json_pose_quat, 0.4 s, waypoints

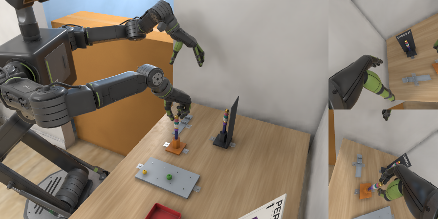R 583 -119 939, 1 1 -100, 78 63 1, 18, tips 15 30 124, 24 63 125, 6 63 125, -10 41 66, -21 39 60. L 597 107 1046, 0 0 -100, -100 0 0, 96, tips 15 12 123, 21 -106 124, 4 -106 125, -13 -107 122, -28 -104 102. Base. Camera 660 -936 1515, -12 82 -56, 99 14 -1
{"right": {"position": [0.583, -0.119, 0.939], "rotation": [0.002, 0.433, 0.901, 0.005], "gripper": 0.018, "thumb": [0.015, 0.030, 0.124], "index": [0.024, 0.063, 0.125], "middle": [0.006, 0.063, 0.125], "ring": [-0.010, 0.041, 0.066], "little": [-0.021, 0.039, 0.060]}, "left": {"position": [0.597, 0.107, 1.046], "rotation": [0.000, 0.707, -0.707, -0.001], "gripper": 0.096, "thumb": [0.015, 0.012, 0.123], "index": [0.021, -0.106, 0.124], "middle": [0.004, -0.106, 0.125], "ring": [-0.013, -0.107, 0.122], "little": [-0.028, -0.104, 0.102]}, "base": [0.000, 0.000, 0.000]}

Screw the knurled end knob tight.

{"right": {"position": [0.583, -0.118, 0.938], "gripper": 0.010, "thumb": [0.015, 0.034, 0.124], "index": [0.024, 0.058, 0.125], "middle": [0.006, 0.058, 0.125], "ring": [-0.010, 0.041, 0.065], "little": [-0.021, 0.039, 0.059]}, "left": {"rotation": [0.001, 0.707, -0.707, -0.001]}}
